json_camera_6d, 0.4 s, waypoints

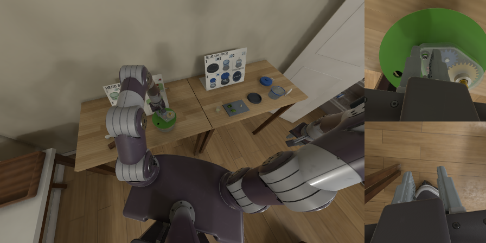R 545 88 593, 29 32 90, 54 72 -43, 34. L -165 -59 892, 0 51 86, 90 -37 22, 16. Base. Camera 871, 0 -51 -86
{"right": {"position": [0.545, 0.088, 0.593], "rotation": [0.788, -0.615, -0.032, 0.544, 0.720, -0.432], "gripper": 0.034}, "left": {"position": [-0.165, -0.059, 0.892], "rotation": [-0.430, -0.777, 0.459, 0.903, -0.370, 0.220], "gripper": 0.016}, "base": [0.000, 0.000, 0.000]}

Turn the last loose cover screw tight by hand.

{"right": {"position": [0.544, 0.088, 0.593], "rotation": [0.789, -0.613, -0.030, 0.543, 0.721, -0.430], "gripper": 0.034}, "left": {"position": [-0.165, -0.060, 0.892], "rotation": [-0.969, -0.212, 0.125, 0.246, -0.832, 0.497], "gripper": 0.016}, "base": [-0.001, -0.001, 0.000]}
